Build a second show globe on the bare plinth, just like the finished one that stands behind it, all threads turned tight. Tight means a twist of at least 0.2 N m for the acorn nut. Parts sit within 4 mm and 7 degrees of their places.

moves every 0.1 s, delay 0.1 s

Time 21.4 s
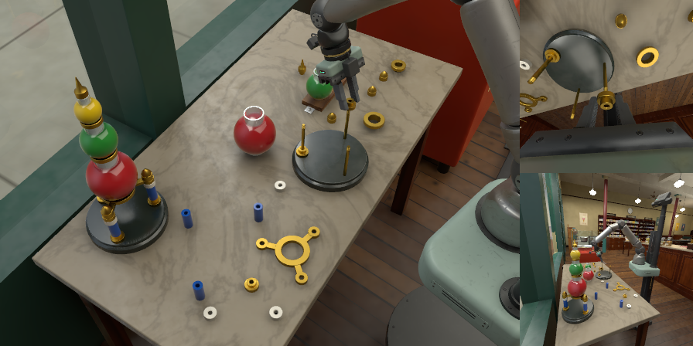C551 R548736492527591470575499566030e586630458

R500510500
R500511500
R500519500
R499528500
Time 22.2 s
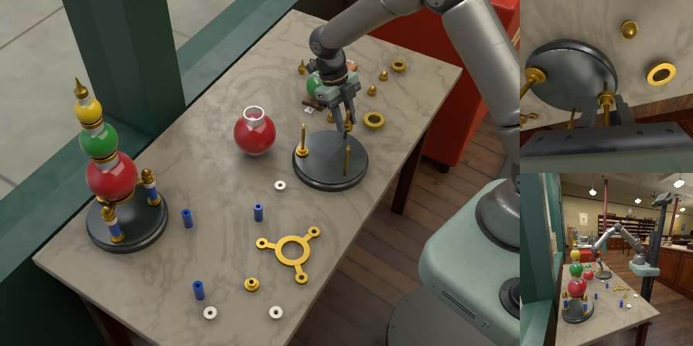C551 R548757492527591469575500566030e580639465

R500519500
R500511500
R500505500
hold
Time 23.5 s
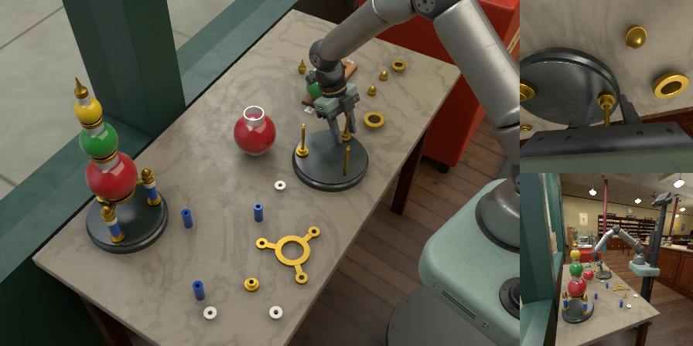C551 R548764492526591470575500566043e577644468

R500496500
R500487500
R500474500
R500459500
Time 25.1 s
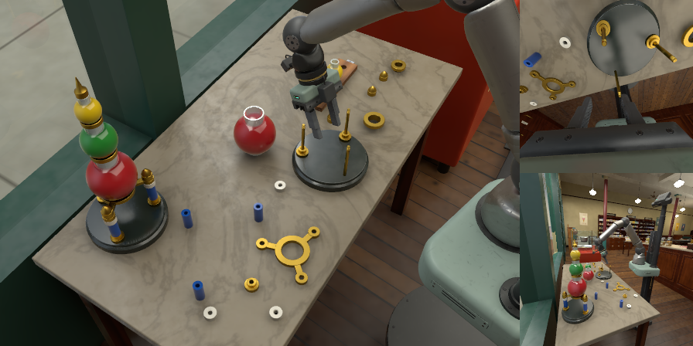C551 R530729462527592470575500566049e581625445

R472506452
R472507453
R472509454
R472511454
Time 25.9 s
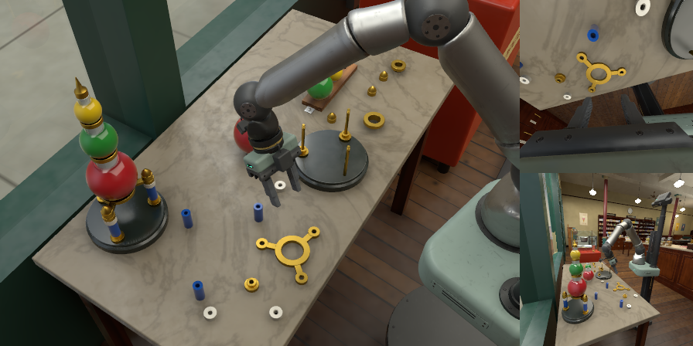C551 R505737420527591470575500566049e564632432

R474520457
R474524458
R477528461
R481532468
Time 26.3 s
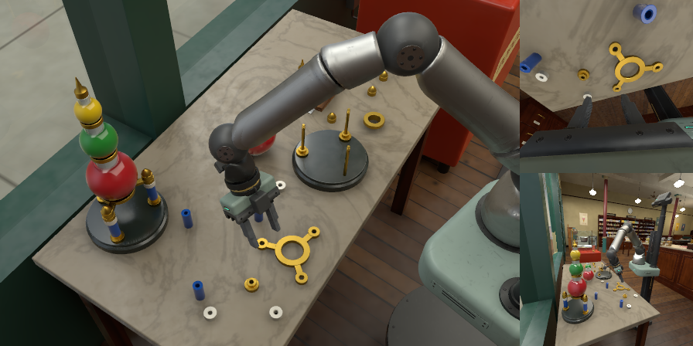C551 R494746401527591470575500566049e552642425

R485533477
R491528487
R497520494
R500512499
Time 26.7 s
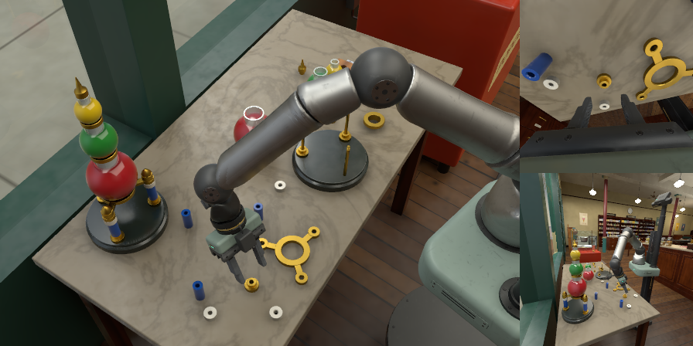C551 R487760390527591470575500566049e544653419

R500507500
hold
hold
hold
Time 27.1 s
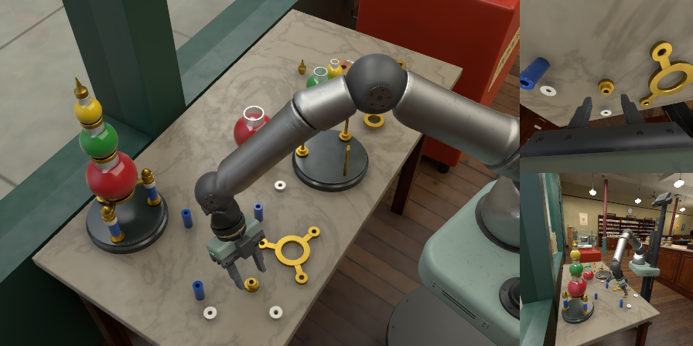C551 R487763389527591470575500566049e543655419

R500506501
R500512501
R501515500
R501516500
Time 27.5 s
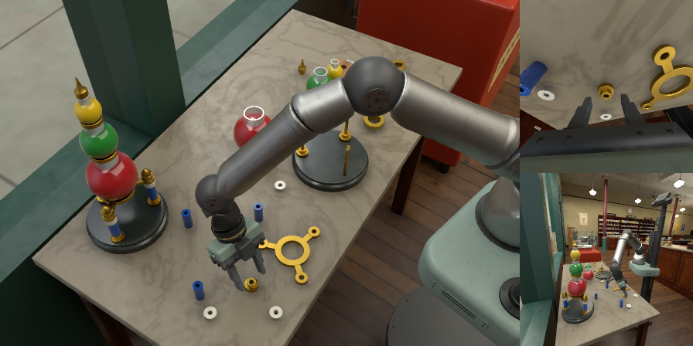C551 R487767390527591470575500566049e542656420

R500513500
R499508500
hold
R500501500
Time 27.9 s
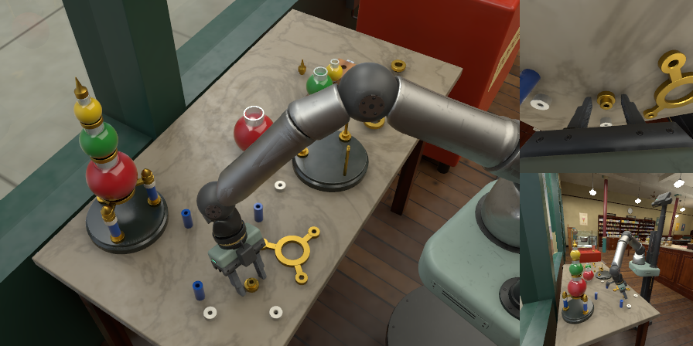C551 R487771390527591470575500566049e540660420

R500500500500500500460
R500500500500500500460
R500500500500500500460
hold
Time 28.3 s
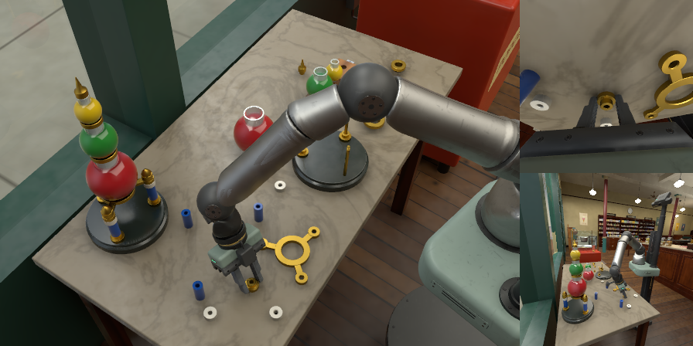C551 R487772390527591470575500566031e540660420

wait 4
R500490500
R502479501
R506467507
R512460515
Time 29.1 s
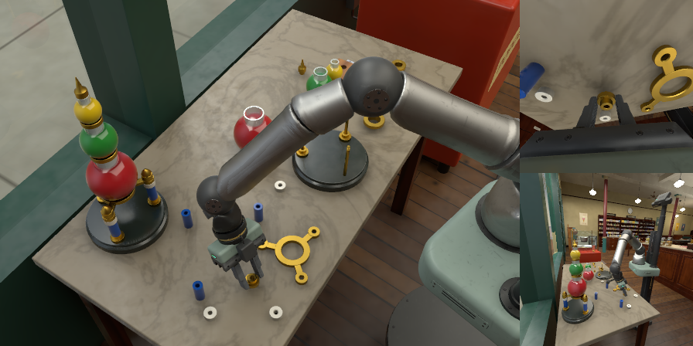C551 R488765390527591470575500566031e542657420

R518459523
R523463528
R526468533
R528471535
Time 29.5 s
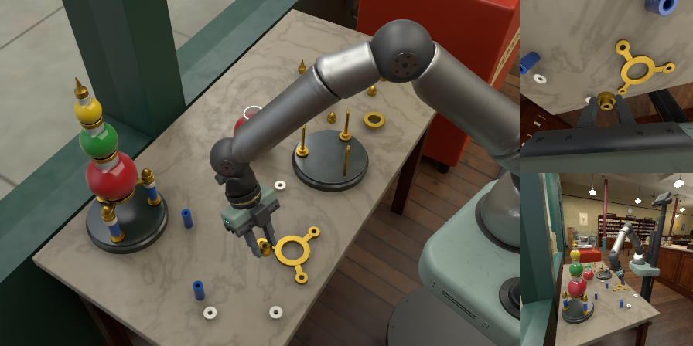C551 R496748401526592470575501566031e552642424

R529475537
R531478538
R531480538
R531482538
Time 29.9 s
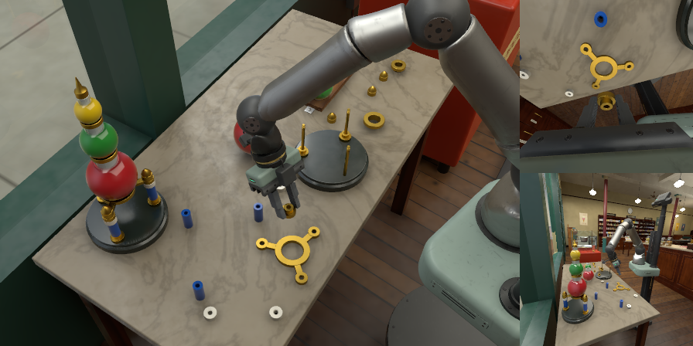C551 R509738417526592469575501566031e565631430

R532485540
R532487540
R532488540
R533490541
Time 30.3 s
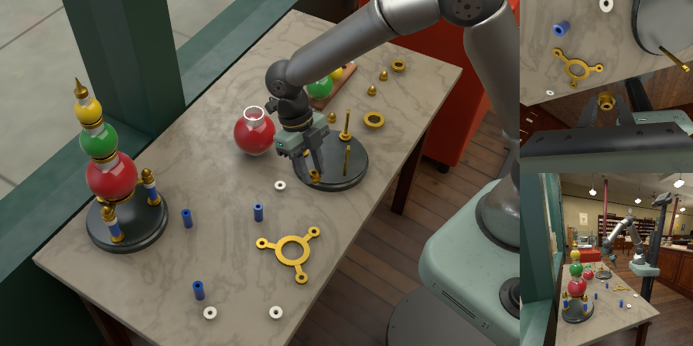C551 R523731435526592469575500566031e576623434

R533494541
R533498540
R530502538
R526507533
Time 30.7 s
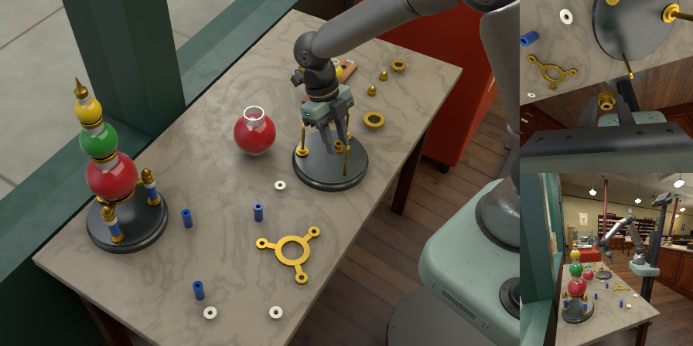C551 R538729453526591469575500566031e585619438

R517513522e504504514
R509515511
R504511504
R501507501
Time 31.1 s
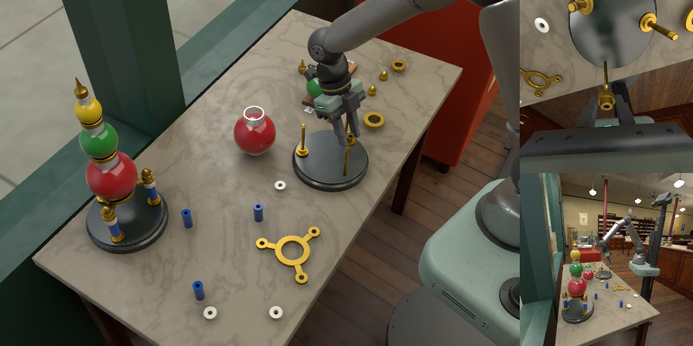C551 R545734461527591469575500566031e587621443

hold
hold
hold
R500504501
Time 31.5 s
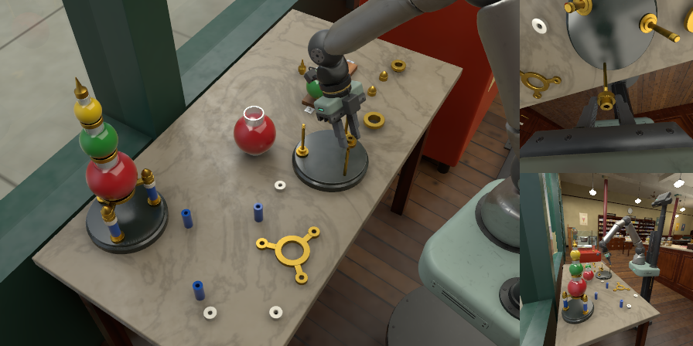C551 R545736461527591470575500566031e587621444

R500508501
R500509501
R500511500
R499519500
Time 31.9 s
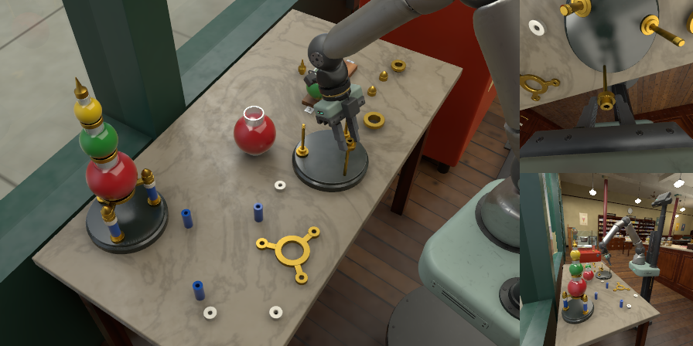C551 R545739462527591470575500566031e585623445

R499528500
R500536500
R500539500
R500536500
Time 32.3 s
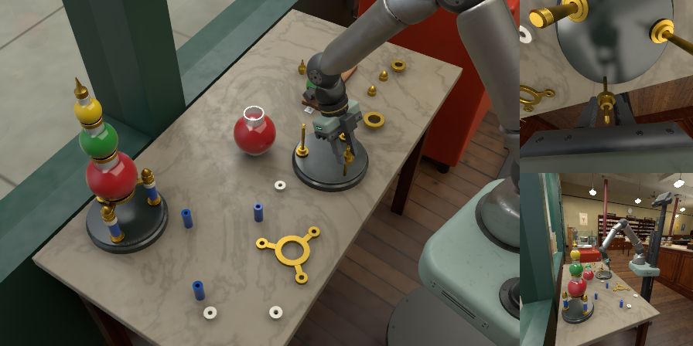C551 R545753461527591469575500566031e580628450

R500529500
R500519500
R500511500
R500505500
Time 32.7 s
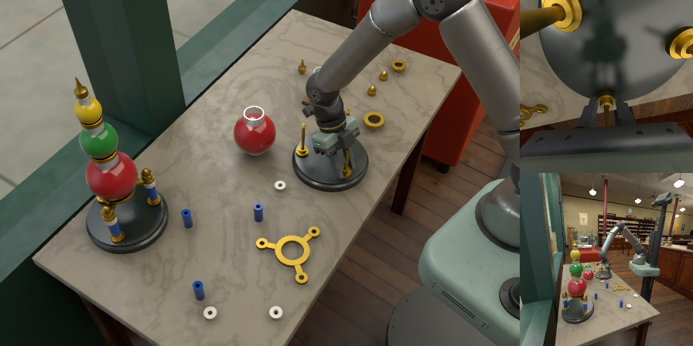C551 R545764461527591469575500566031e574635455

hold
hold
R500500500
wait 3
R500500500500500500513
hold
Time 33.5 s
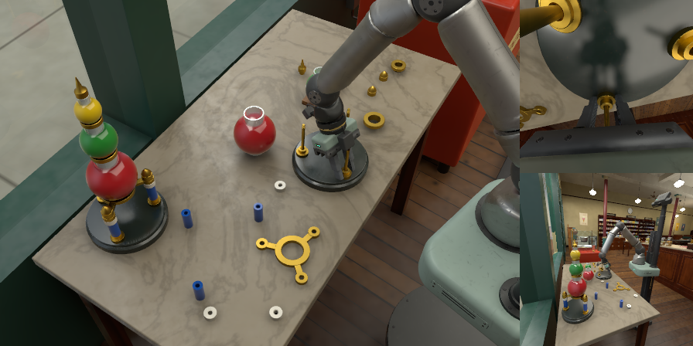C551 R545765461527591470575500566031e574636455

hold
hold
R500496500
R500487500
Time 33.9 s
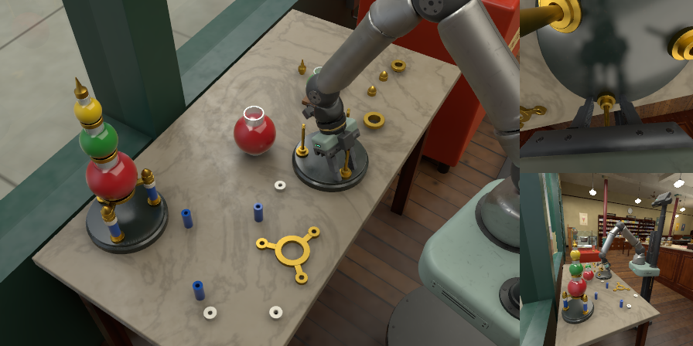C551 R545764461527591470575500566044e574636455

R500475500
R500462500
R500454500
R500452500
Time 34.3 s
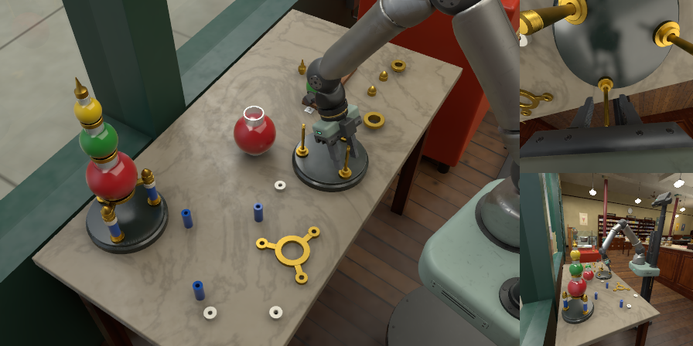C551 R545751461527592470575500566044e579630451

R498456498
R492465493500500500500
R484474486501499501496
R473482476502498502500
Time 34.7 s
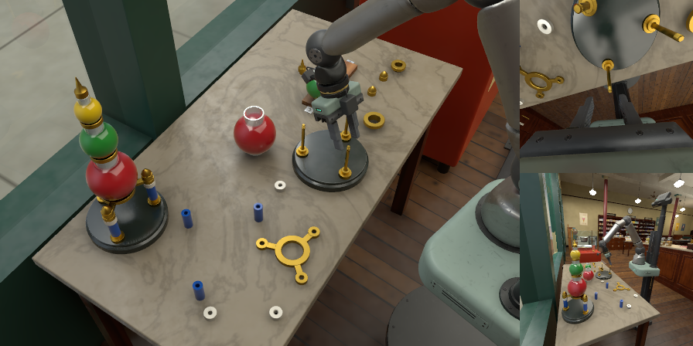C551 R542734459526592470575500566042e586621443

R465487468503497502500
R461493465503497503500
R461497464503497503500
R461499464504497504500
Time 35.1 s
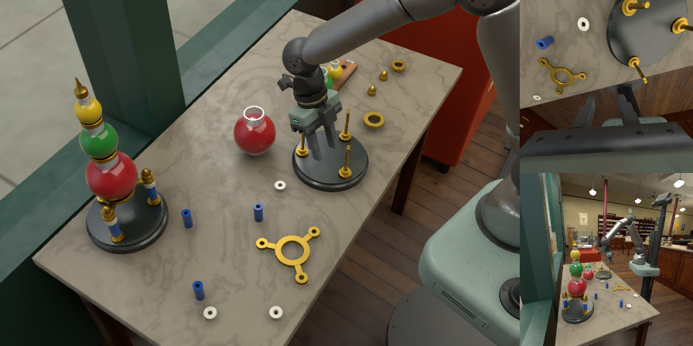C551 R527729446524594476572500569040e583620437

R460500464504497504500
R460502465504496504500
R460504466504496505500
R461505465504496505500
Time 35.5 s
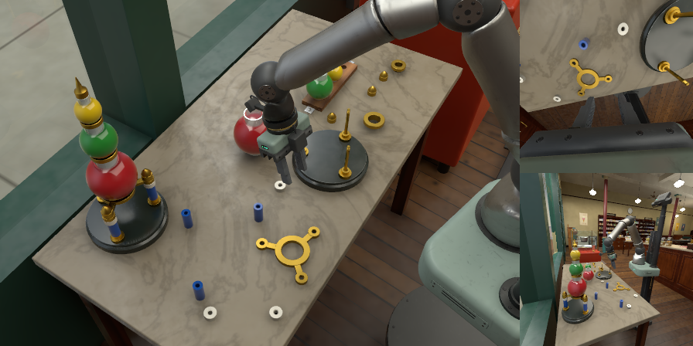C551 R509729430519597483568499573040e575623431

R460507465504496505500
R460509465504497505500
R461509465504497505500
R461510465503496506500
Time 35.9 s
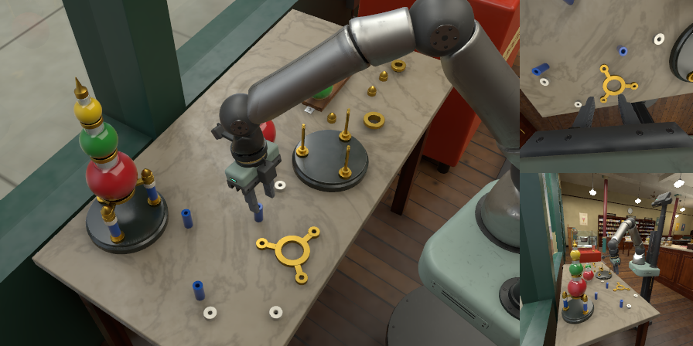C551 R492732414513599490564499577040e564629424

R461513466503496506500
R461515466503496505500
R462517466503497504500
R463520468503497504500
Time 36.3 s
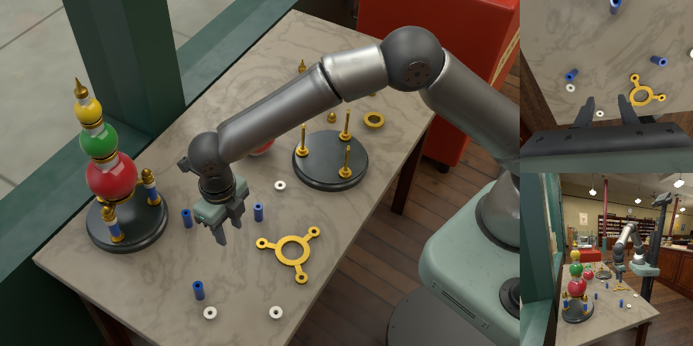C551 R474738399507600495559500581040e553639415

R466524471503497505500
R471529475502498504500
R479529481502498503500
R488525490
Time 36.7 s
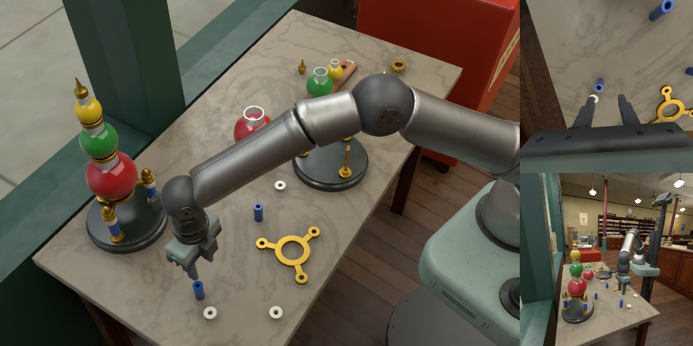C551 R461749386502600499556500583040e542654406

R495519497
R499512500500500501500
R500506500
hold
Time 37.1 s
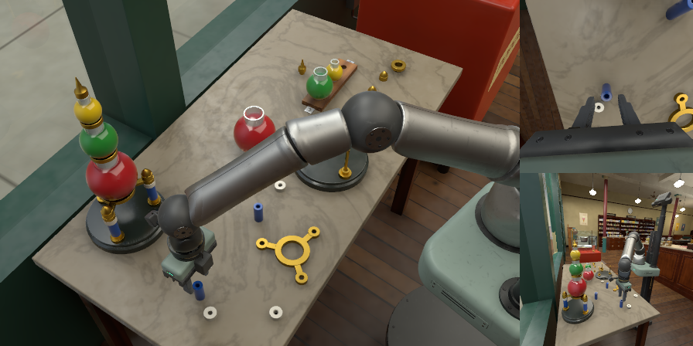C551 R459756385500600500555500583040e539661403

R500501501
hold
hold
R500506500
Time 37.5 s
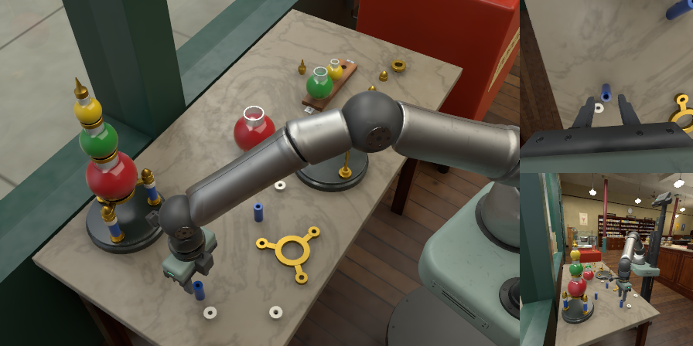C551 R459757385500600500555500583040e539661403

R500513500
R501518500
R501519500
R500515499
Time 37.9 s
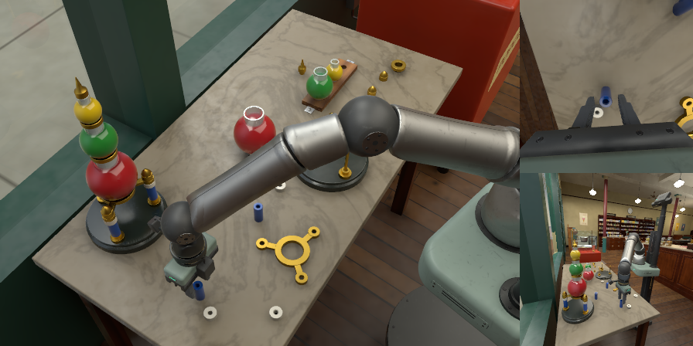C551 R459763385500600500555500583040e538663403

R500510499
R500505500
hold
hold
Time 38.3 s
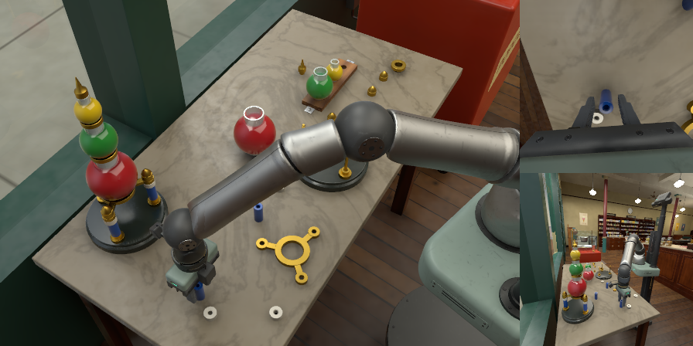C551 R459767385500600500555500583040e537666403

R500499500500500500460
hold
R500500500
hold
hold
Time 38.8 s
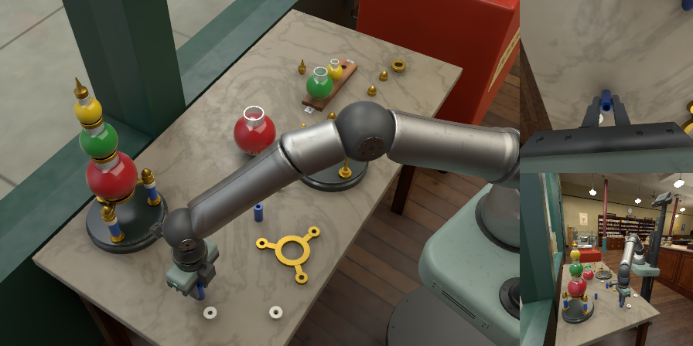C551 R459766385500600500555500583020e537666403

hold
R500490500
R502479502
R508468507
R515462513
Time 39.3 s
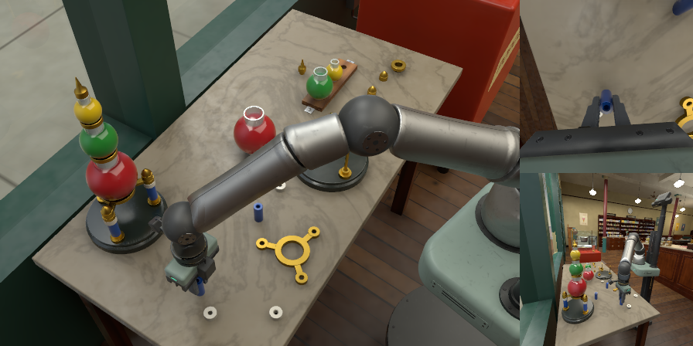C551 R460760385500600500555500583020e538663403

R522460520
R528464526
R532469529
R534473530e530464521
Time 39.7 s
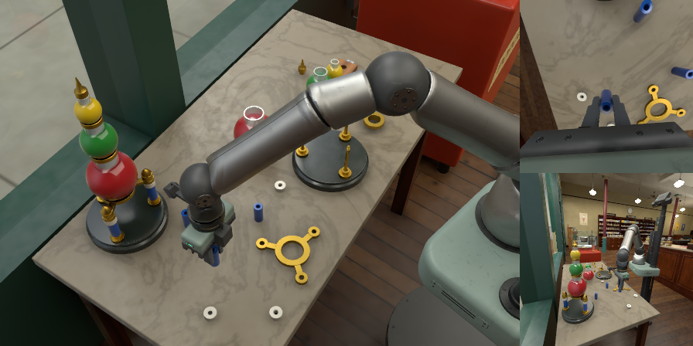C551 R470744395500600500555500583020e548646409

R535477532
R536479533
R537481533
R538483533
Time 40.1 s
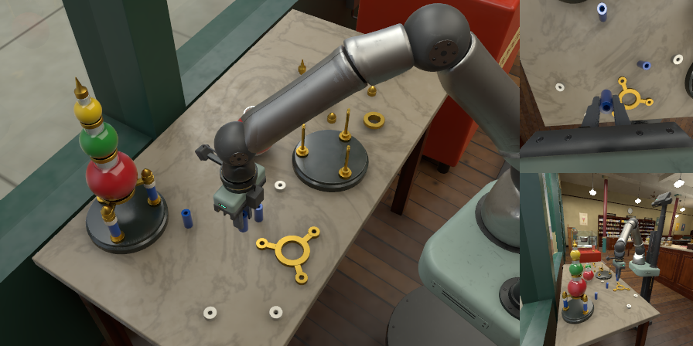C551 R485734409500600500555500583020e561631417

R538485534
R538486534
R538488534
R538489535
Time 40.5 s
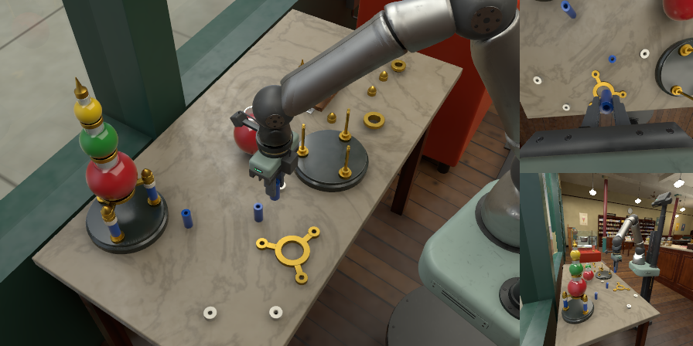C551 R502727424500600500555500583020e577620422

R538491535
R539492535
R539494535
R539495535
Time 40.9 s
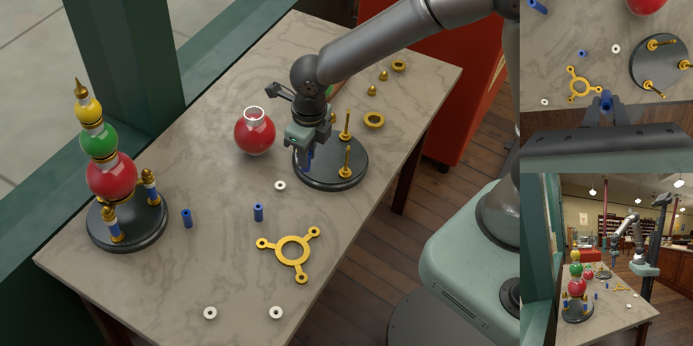C551 R520723439500600500555500583020e591613424

R539498535
R539501535
R535507532
R530511527
